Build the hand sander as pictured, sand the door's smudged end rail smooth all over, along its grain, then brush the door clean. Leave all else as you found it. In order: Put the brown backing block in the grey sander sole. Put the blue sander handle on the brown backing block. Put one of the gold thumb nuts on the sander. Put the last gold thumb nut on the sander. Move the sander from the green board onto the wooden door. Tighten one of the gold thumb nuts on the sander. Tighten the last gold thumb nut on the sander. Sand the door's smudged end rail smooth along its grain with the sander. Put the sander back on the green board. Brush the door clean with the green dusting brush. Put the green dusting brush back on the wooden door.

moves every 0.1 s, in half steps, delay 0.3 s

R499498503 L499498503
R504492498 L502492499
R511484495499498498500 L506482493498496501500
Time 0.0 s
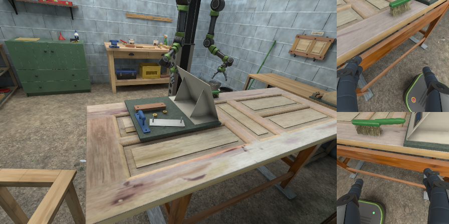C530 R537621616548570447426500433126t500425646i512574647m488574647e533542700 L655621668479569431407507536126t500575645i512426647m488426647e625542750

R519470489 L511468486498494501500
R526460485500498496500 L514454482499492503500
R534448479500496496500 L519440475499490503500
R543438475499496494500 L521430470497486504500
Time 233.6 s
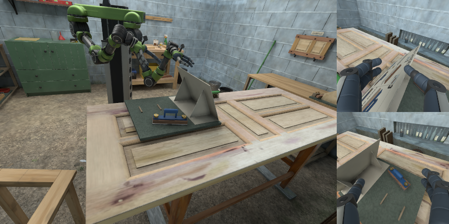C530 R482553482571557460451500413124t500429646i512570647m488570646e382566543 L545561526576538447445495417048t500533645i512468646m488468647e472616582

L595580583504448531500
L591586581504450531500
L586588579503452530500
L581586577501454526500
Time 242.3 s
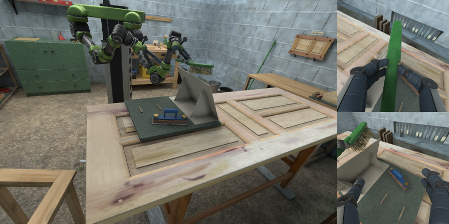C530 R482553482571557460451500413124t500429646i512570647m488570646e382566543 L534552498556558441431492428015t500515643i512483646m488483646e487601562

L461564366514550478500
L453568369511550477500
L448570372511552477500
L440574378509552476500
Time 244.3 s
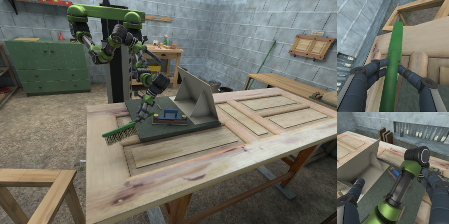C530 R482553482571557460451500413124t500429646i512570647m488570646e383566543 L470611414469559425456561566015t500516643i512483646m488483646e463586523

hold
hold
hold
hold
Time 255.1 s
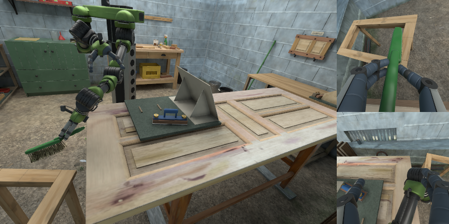C530 R433551432542557430414500449124t500429646i512570647m488570646e362549535 L388629397451576457477536590015t500517644i512484646m488484645e421580490

hold
L509502500507482510500
L520502504518464518500
L530502508525450524500
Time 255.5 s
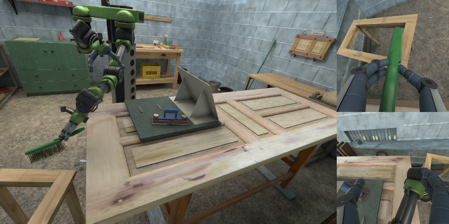C530 R433551432542557430414500449124t500429646i512570647m488570646e362549535 L388630396451576457477536590015t500517644i512484646m488484645e421580490

L534498511527448525500
L537494513525446526500
L538490515525446526500
L543486520524444526500
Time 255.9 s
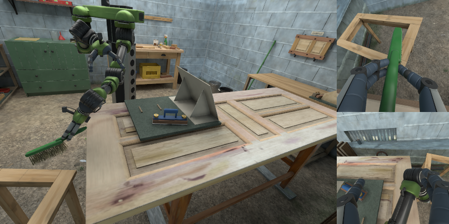C530 R433551432542557430414500449124t500429646i512570647m488570646e362549535 L390630397453576455460526588015t500517644i512484646m488484645e423583492

L545480521521444525500
L551478522517442523500
L554474521514440520500
L560474520508438516500
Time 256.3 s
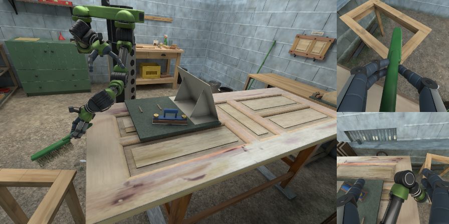C530 R433551432542557430414500449124t500429646i512570647m488570646e362549535 L397628399457577452430506572015t500517644i512484646m488484645e428592499

L565472520503438512500
L570472518501436506500
L576470515501436502500
L580470515500436500500
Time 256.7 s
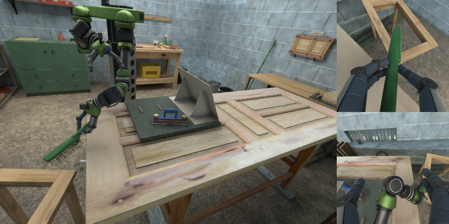C530 R433551432542557430414500449124t500429646i512570647m488570646e362549535 L406623403467577446410491542015t500517644i512484646m488484645e431602509

L584472513499436498500
L584474513501440497500
L581478512503444496500
L571482510505452497500
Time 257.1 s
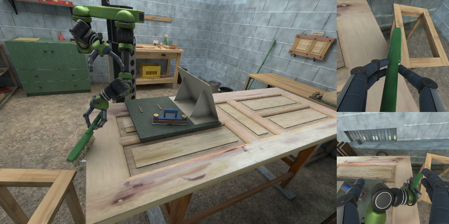C530 R433551432542557430414500449124t500429646i512570647m488570646e362549535 L420618406488577438401489505015t500517644i512484646m488484645e431610519

L562486508508458498500
L550488507509468500500
L538490506507476501500
L524496504505486502500
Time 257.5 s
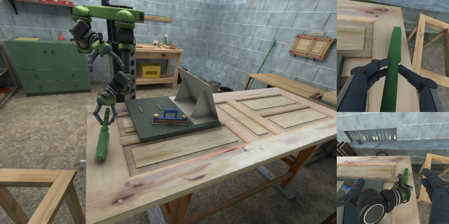C530 R433551432542557430414500449124t500429646i512570647m488570646e362549535 L434614409510578439405490471015t500517644i512484646m488484645e432612523

hold
hold
L501502497499500498500
hold
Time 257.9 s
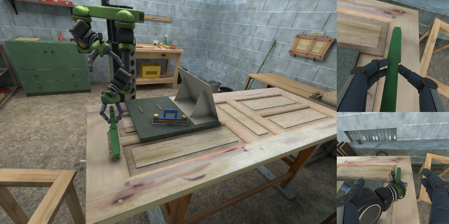C530 R433551432542557430414500449124t500429646i512570647m488570646e362549535 L442612411519581445411491456015t500517644i512484646m488484645e432611522

hold
L499490498
L500480496499500498500
L508474485496500497500
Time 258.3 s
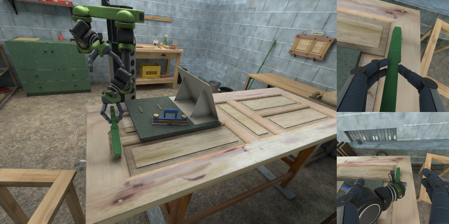C530 R433551432542557430414500449124t500429646i512570647m488570646e362549535 L442612411520582446411492455015t500517644i512484646m488484645e432611522

L518480472495498494500
L532492456491498491500
L541504441488498488500
L547512431485498487500
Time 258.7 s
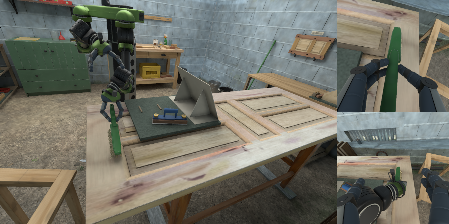C530 R433551432542557430414500449124t500429646i512570647m488570646e362549535 L442609410520581445411492455015t500517644i512484646m488484645e433610520

L549518426482498486500
L548518429482498486500
L544516435484498485500
L540514444486498489500
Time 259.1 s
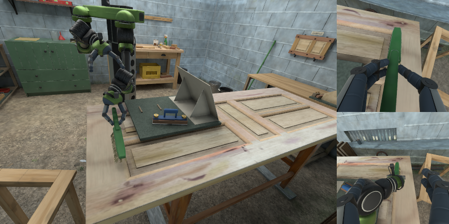C530 R433551432542557430414500449124t500429646i512570647m488570646e362549535 L449608401526577441411495454015t500517644i512484646m488484645e434607516

L532512451489500490500
L526510461489500492500t500473486i500519492m500524489
L519508471492500493500
L511506481
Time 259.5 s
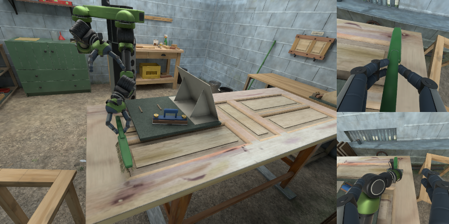C530 R433551432542557430414500449124t500429646i512570647m488570646e362549535 L457611390532569435411498454015t500517644i512484646m488484645e436604512

hold
hold
hold
hold
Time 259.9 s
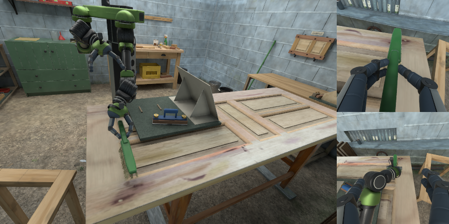C530 R433551432542557430414500449124t500429646i512570647m488570646e362549535 L461612384535565432411499454015t500516644i512484647m488484645e438602510

hold
hold
hold
hold
L499520498497500495500
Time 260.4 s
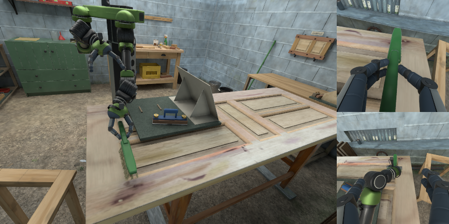C530 R433551432542557430414500449124t500429646i512570647m488570646e362549535 L461612384535565432411500454015t500516644i512484647m488484645e438602510

L499540498497502488500
L511560504497502488500
L521566508
L521562508
L510552502
L488532493
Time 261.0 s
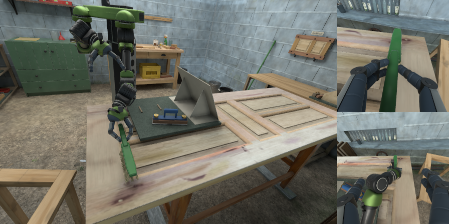C530 R433551432542557430414500449124t500429646i512570647m488570646e362549535 L461617384537562431411503454015t500516644i512484647m488484645e437603512

L465518483
L429508467
L396504454
L369504443
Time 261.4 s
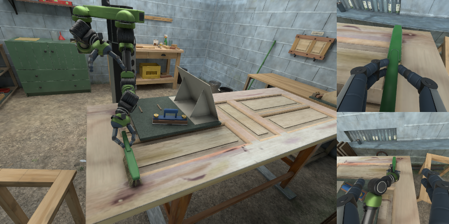C530 R433551432542557430414500449124t500429646i512570647m488570646e362549535 L463626385538561431411504454015t500516644i512484646m488484645e437605514

L355504436
L348504433
L348504433
L361504440
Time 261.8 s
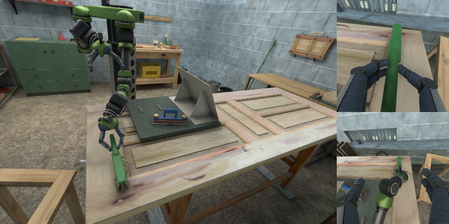C530 R433551432542557430414500449124t500429646i512570647m488570646e362549535 L448626378538561431411504454015t500516644i512484646m488484645e431602509

L382498448
L421474464
L468450484
L539446526
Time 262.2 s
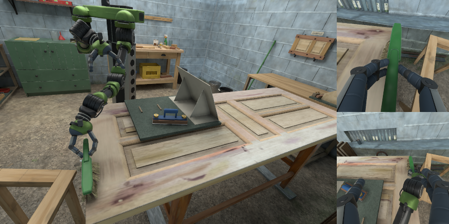C530 R433551432542557430414500449124t500429646i512570647m488570646e362549535 L422626367539561431411504454015t500516644i512484646m488484645e420593499

L603464568
L649484600
L668490611
L675492616
